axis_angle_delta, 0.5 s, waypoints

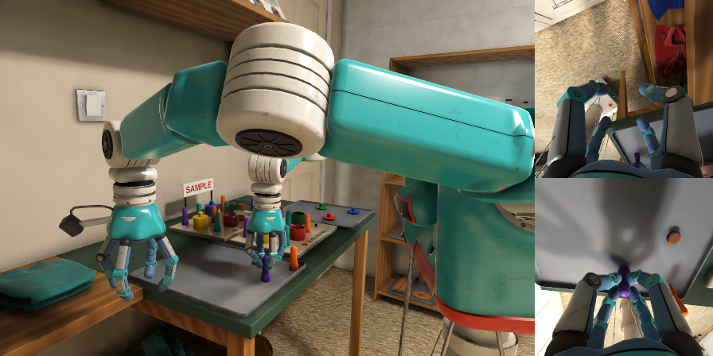R 433 -26 48, 1 0 -100, -83 -56 -1, 16, tips 0 -14 123, 14 0 124, 0 15 123, -14 0 123. L 576 245 112, 0 0 -100, 99 13 0, 60, tips 0 37 123, 37 0 123, 0 -37 123, -37 0 123. Base. Camera 274 709 363, 21 -96 -16, -98 -21 1

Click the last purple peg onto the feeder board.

right position: 0.0 -0.1 1.0; rotation: 0.82 -0.10 0.56 0.5; gripper: 0.0; thumb: 0.0 2.9 -2.1; index: -4.0 0.0 -3.5; middle: 0.0 -3.8 -3.2; ring: 3.9 0.0 -3.4
left position: 0.0 0.0 0.0; rotation: 0.39 0.57 0.72 0.6; gripper: 6.0; thumb: 0.0 0.1 0.0; index: 0.1 0.0 0.0; middle: 0.0 0.0 0.0; ring: 0.0 0.0 0.0
base: -0.1 0.0 0.0
